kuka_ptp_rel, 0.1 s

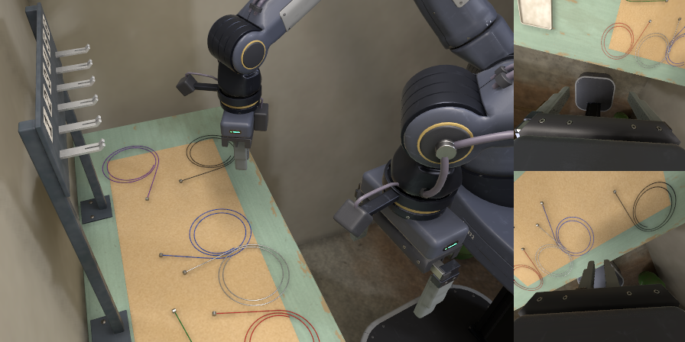R joints 40 32 36 91 -43 65 44, 477 -361 128, -1 0 -100, -56 -83 0, 17. L joints -39 38 -6 85 -14 69 41, 445 -21 214, 0 0 -100, 0 -100 0, 110. Torso joints 526. Camera 728 180 671, -33 -64 -69, -89 46 0

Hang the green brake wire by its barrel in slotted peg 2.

R: PTP_REL {A1 -3.26, A2 2.74, A3 -1.50, A4 -2.82, A5 -0.53, A6 0.38, A7 5.56}
